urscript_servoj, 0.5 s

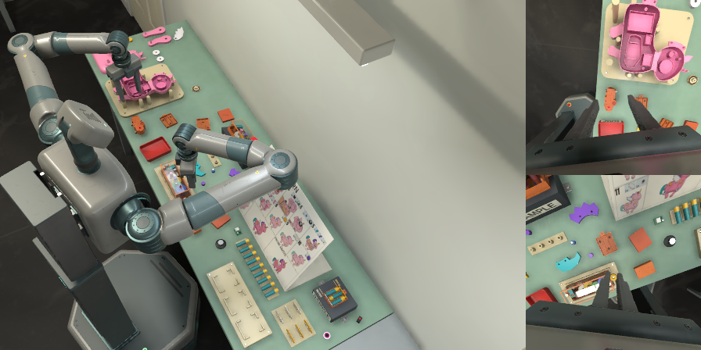R joints 98 22 -94 138 -85 84 -19, 362 -52 930, 0 -1 -100, -71 -71 1, 15. L joints 106 79 -97 126 97 -95 -43, 438 433 967, 0 0 -100, 100 0 0, 68. Torso joints 650. Base. Camera -199 -928 2421, 42 40 -81, 72 -69 4
servoj([1.7162, 0.3783, -1.6321, 2.4132, -1.4855, 1.4719, -0.3327]) # right
rq_move(226) # right
servoj([1.8472, 1.3754, -1.6888, 2.1906, 1.7013, -1.6648, -0.7555]) # left
rq_move(119) # left
set_torso([0.650])
set_base([0.000, 0.000, 0.0000])

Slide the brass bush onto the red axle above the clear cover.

servoj([1.6517, 0.2107, -1.6696, 2.3688, -1.5757, 1.4553, -0.2052]) # right
rq_move(254) # right
servoj([1.8473, 1.3744, -1.6886, 2.1922, 1.7018, -1.6640, -0.7530]) # left
set_base([0.000, 0.000, -0.0001])
